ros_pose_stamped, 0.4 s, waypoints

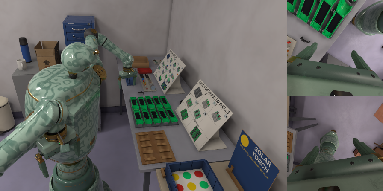R 237 -363 317, 1 1 -100, -43 -90 -1, 110. L 172 554 148, 1 0 -100, -67 -74 0, 110. Base. Camera 601 -789 895, -19 84 -51, 97 25 6
right_pose: {position: {x: 0.2371, y: -0.3633, z: 0.3172}, orientation: {x: -0.975, y: 0.220, z: -0.006, w: 0.005}}
right_gripper: {position: 0.1100}
left_pose: {position: {x: 0.1718, y: 0.5540, z: 0.1482}, orientation: {x: -0.934, y: 0.358, z: -0.005, w: 0.000}}
left_gripper: {position: 0.1100}
base: {forward: 0.0000, left: 0.0000, turn_left: 0.000}

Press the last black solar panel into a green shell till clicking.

right_pose: {position: {x: 0.2374, y: -0.3637, z: 0.3169}, orientation: {x: -0.975, y: 0.220, z: -0.006, w: 0.005}}
left_pose: {position: {x: 0.1601, y: 0.5685, z: 0.1485}, orientation: {x: -0.940, y: 0.342, z: 0.001, w: 0.000}}
